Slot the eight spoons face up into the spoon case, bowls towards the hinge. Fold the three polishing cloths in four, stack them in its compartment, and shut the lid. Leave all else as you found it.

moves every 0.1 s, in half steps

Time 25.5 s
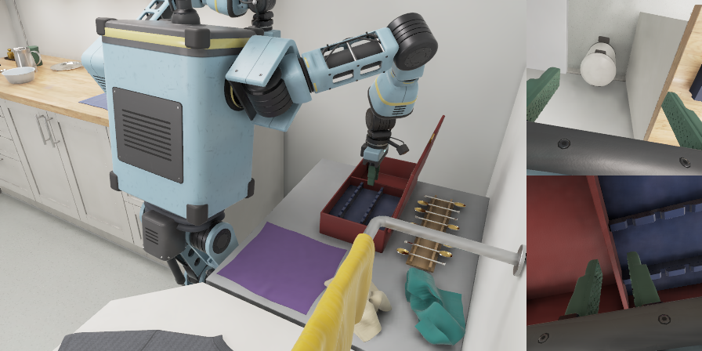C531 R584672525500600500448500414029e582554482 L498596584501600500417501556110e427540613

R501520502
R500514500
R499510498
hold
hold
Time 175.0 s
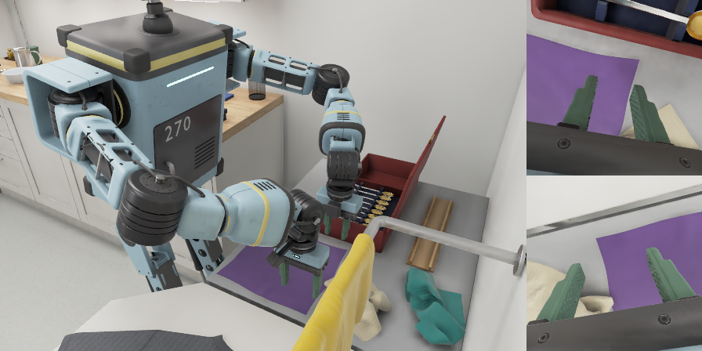C531 R517675415500600500414500551067e454592379 L546675463500600500586500449036e547595535

hold
R500500500500500500494
R500500500499500498475
R500504500 L502504499
R500508500500500500493 L502510499500500500497
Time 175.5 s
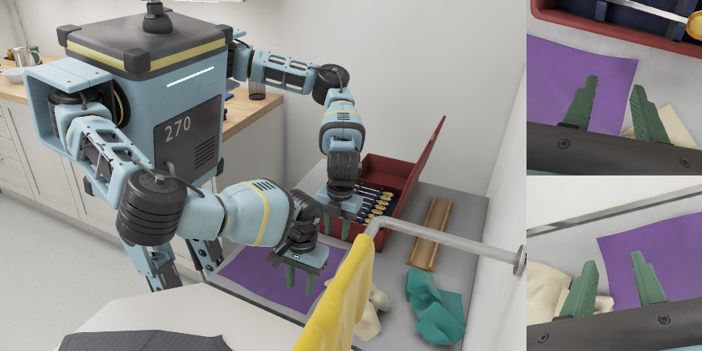C531 R517676415501600500414501551036e454592379 L546676463500600500586500449036e547595535

R500518500e504504504 L504518500
R500526500e505508506 L507524501
R498530501e504514507 L507530501
R498532501 L507534501
R501530502 L507530501
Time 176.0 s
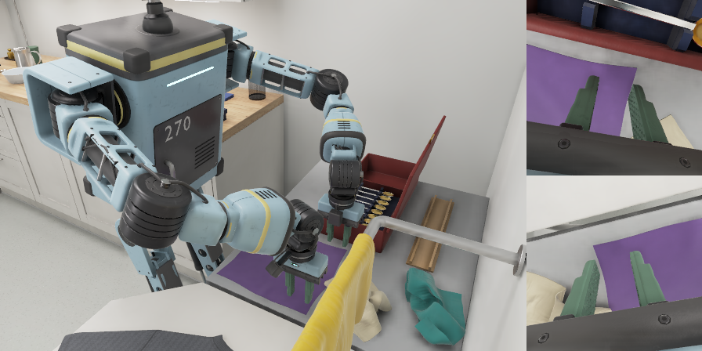C531 R517683415500600500414500551035e455596381 L548683463500600500586500449033e546598534

R501528502500500500497 L504526500
R500522500 L502522499
R498518501 L500518500
R500512500 L500512500
R500510500 L500510500
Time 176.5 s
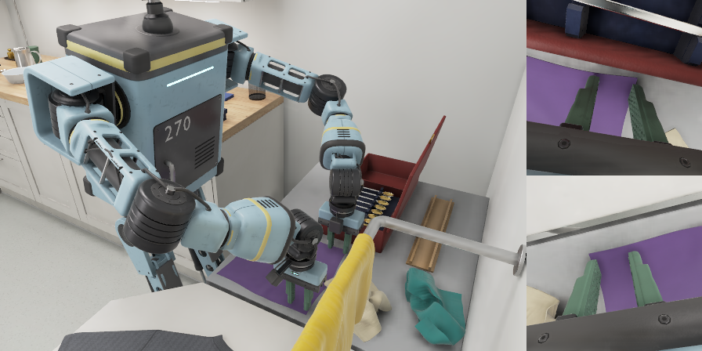C531 R517688415500600500414500551032e456599383 L549688463500600500586500449033e544602533

R500508500 L500508500
R500506500 L500506500
R500504500 L500504500498500501497
L500504500498500501496
hold
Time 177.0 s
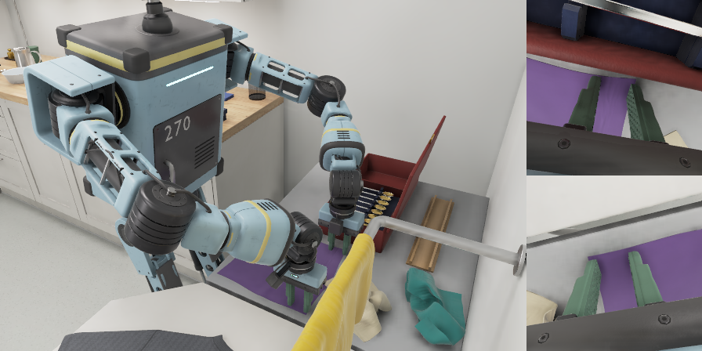C531 R517690415500600500414500552032e456600383 L549689463500600500586500449029e544603533

R502500499 L500504500500500500503
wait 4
R500502500
hold
hold
R500504500
hold
hold
R500504500500500500494 L501504502500500500493
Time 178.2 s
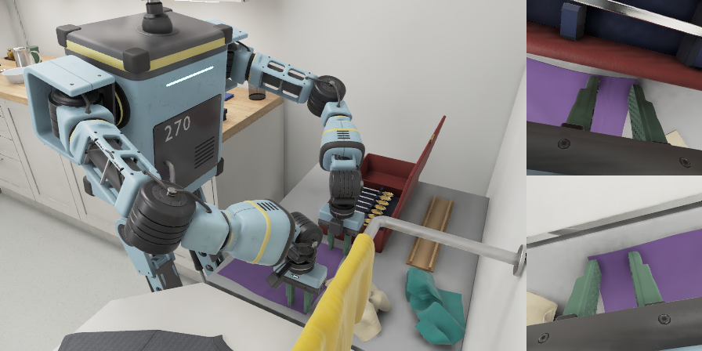C531 R517690415500600500414500552031e456600383 L549689463500600499586500449032e544603533

Le500494496
hold
hold
hold
R502504499500500500496 L500504500503500501496
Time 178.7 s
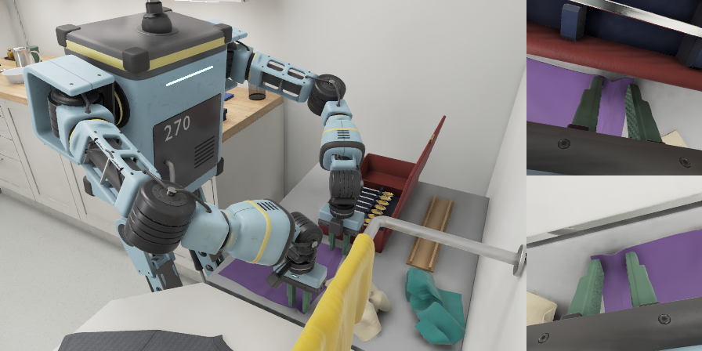C531 R517690415500600500414500551026e456600383 L549689463500600499586500449025e544602532

hold
L500504500500500500500
hold
R499504498500500500494 L501504502500500500494
hold
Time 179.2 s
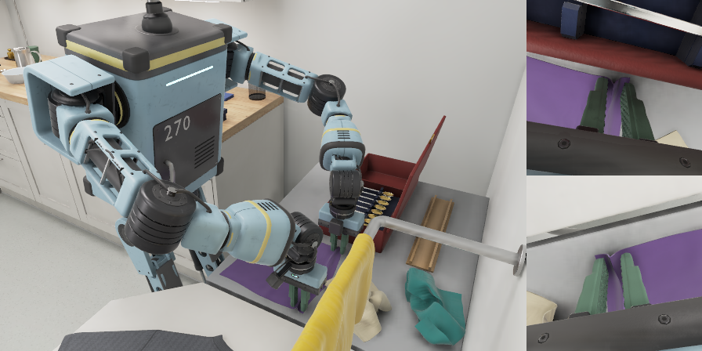C531 R517690415500600500414500551016e456600383 L549689463500600500586500449016e544602532

hold
hold
R501504497500500500495 L501504502500500500495
hold
hold
hold
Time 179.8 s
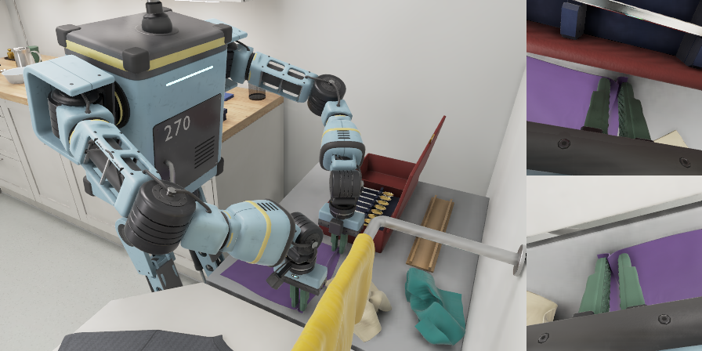C531 R517690415500600500414500551011e456600383 L549689463500600500586500449011e544602532

R500504500498500501497 L501504502500500500496
hold
R499504498500500500500 L501504502500500500503
hold
R500504500500500500495 L501504502502500499495
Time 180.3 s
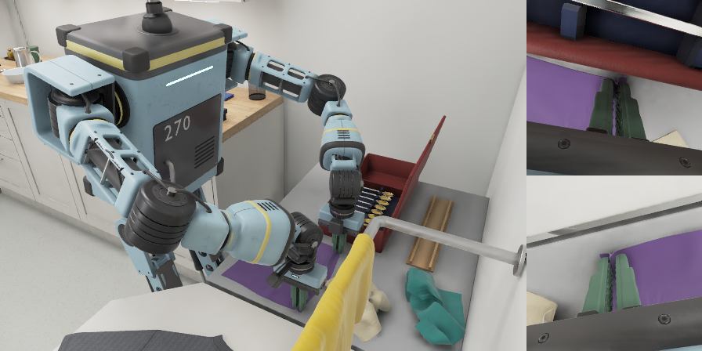C531 R517690415500600500414500551003e456600383 L549689463500600500586500449005e544602532

hold
hold
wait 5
R500500500 L499500503500500500500
R496496502499500498500 L497496504499500498500
R493486504498500496500 L496486504498500496500
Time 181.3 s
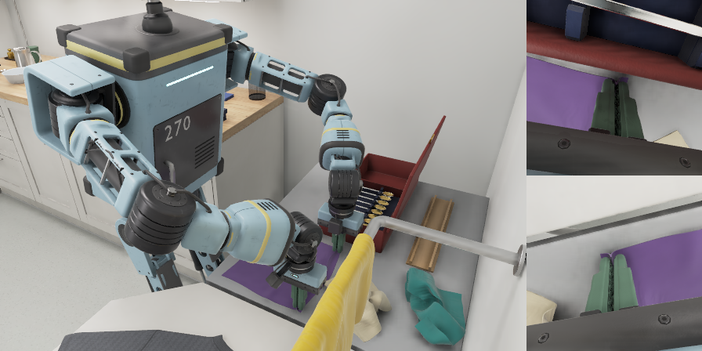C531 R516690415500600500414501551003e455600383 L548689463501600500586499448002e545601533

R491478504497500495500 L490478507498500496500
R487474506497500495500 L487474509497500495500
R485472510496500496500 L487472509496500493500
R485470510495500494500 L485470510495500494500
R484472513496500493500e490476485 L482472513495500494500
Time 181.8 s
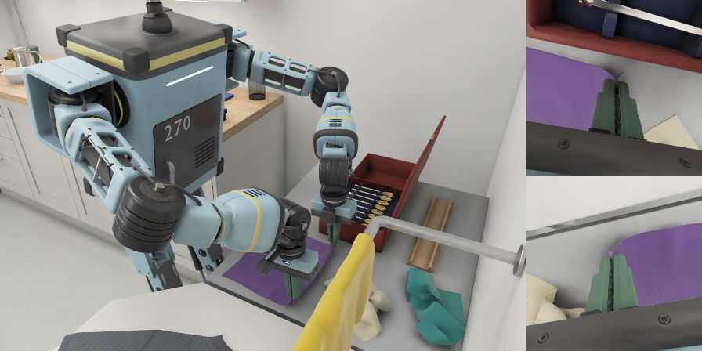C531 R513682417506600496414507551003e452595379 L545681465506600496586492449002e547597538

R480474514496500493500 L480474514496500493500
R478474513496500493500 L480474514496500493500
R478476513496500493500 L478476513496500493500
R476478514495500494500 L476480514496500493500
R475482517495500494500 L475482517496500493500
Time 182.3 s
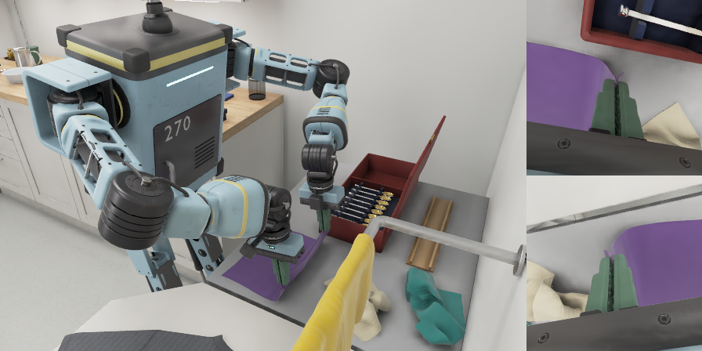C531 R507675421513599492415515551003e449591375 L539674469514599492585484449002e548593543

R475484517496500493500 L474484520496500493500
R473486518496500493500 L473488518495500494500
R471490519494500492500 L472490516496500493500e503492510
R471494519494500492500 L471492519496500493500
R471496519496500493500 L471496519496500491500
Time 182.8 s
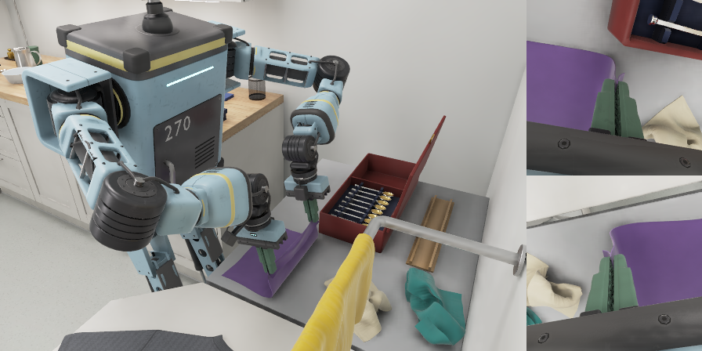C531 R499671426521597487417524550003e447590374 L531671474521597488583476450002e549592547

R470500520496500493500 L470502520496500491500
R471504519494500492500 L471502519496500493500
R471508519494500492500e504510504 L471506519495500494500
R471510519496500493500 L471510519494500492500
R473512518496500493500 L473514518496500491500
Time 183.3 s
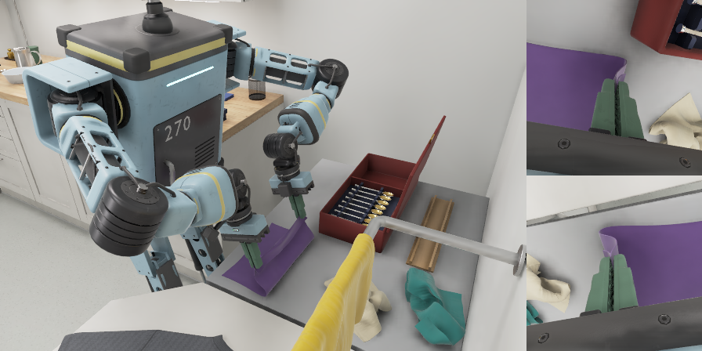C531 R492672431527595484419532549003e447593374 L524672479527595483581468451002e548595549

R473516518494500492500 L475516517496500491500
R475520517494500492500 L474520515496500491500
R479522515496500491500 L476522514496500491500
R478526513496500491500 L479524515496500491500
R479526513494500492500 L480524514495500494500
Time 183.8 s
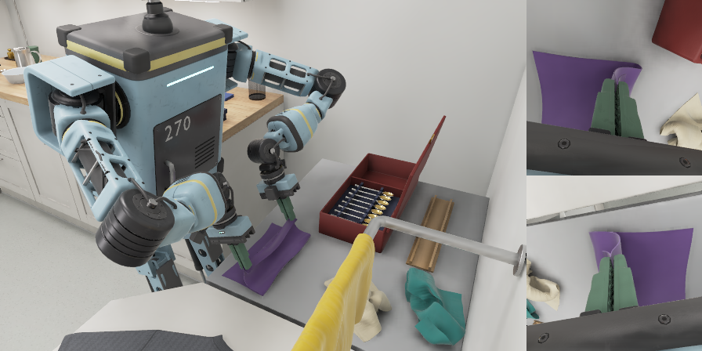C531 R485677435535591479422541547003e447601377 L517677483535591479578459453002e546603548

R483524511495500494500 L485522510495500494500e493520495
R488520508496500493500 L488522508496500493500
R491514504 L492516506
R495510503498500496500 L493510504498500496500
hold
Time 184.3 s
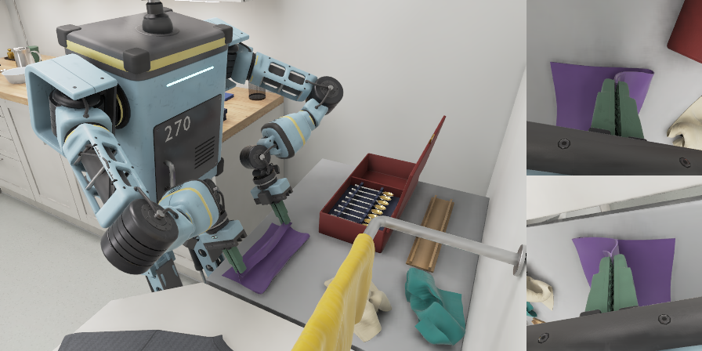C531 R482683437541588476424547546003e447607379 L513682486540588476576453455002e545608547

R498502501
hold
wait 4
R498502501 L498502501
R495504503 L496504502
R491508504497500499500 L494506505
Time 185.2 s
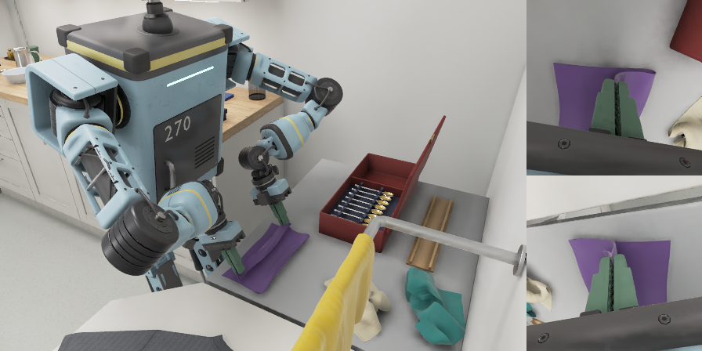C531 R480684438541588476425547545003e447608380 L513683486541588476576453455002e544608547

R489510505496500497500 L492506506499500498500
R487512506498500496500 L488508508498500496500
R487512506e504510507 L488510508
R489510505499500498500 L490510507499500498500
R495506503 L490508507499500498500
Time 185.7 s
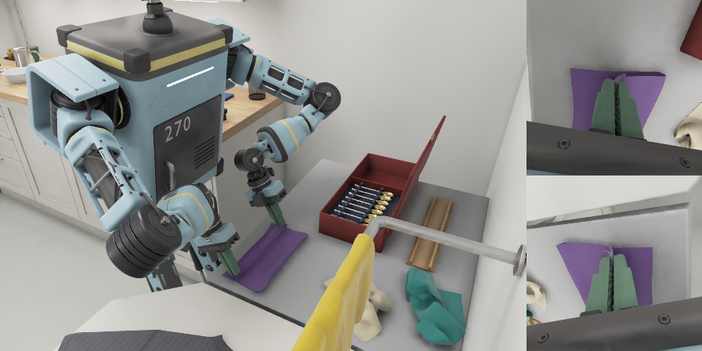C531 R477687440543587475426550545003e447611381 L510685488542587475575451455002e543611547

R498502501499500498500 L494506505
L496504504499500498500
hold
hold
hold
hold
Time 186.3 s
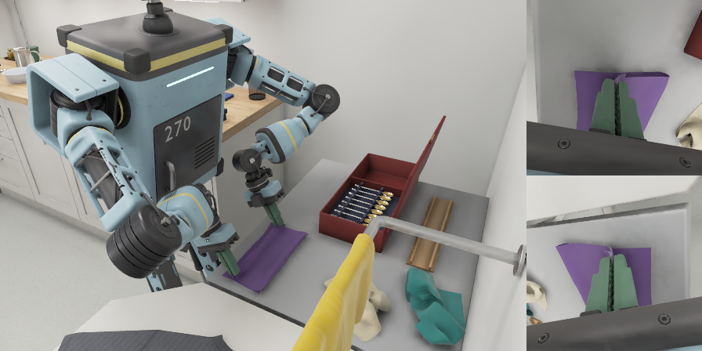C531 R477687440543587474426550545003e447612382 L509686489543587474574450455002e542613547

R500500500500500500510 L500500500500500500510
hold
hold
hold
R498500501
R496500502 L498500501
